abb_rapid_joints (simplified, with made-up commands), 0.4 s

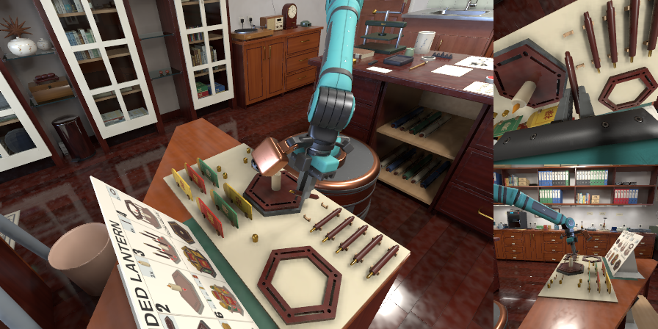R joints -23 12 101 -11 57 48, 752 253 103, 22 -8 -97, 34 94 0, 13. Base. Camera 1198 474 546, -59 -55 -58, -65 76 -5
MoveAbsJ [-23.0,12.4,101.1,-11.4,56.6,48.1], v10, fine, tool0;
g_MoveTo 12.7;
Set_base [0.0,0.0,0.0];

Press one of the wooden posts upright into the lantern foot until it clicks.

MoveAbsJ [-25.2,8.6,107.0,-36.0,46.0,70.0], v300, fine, tool0;
g_MoveTo 0.0;
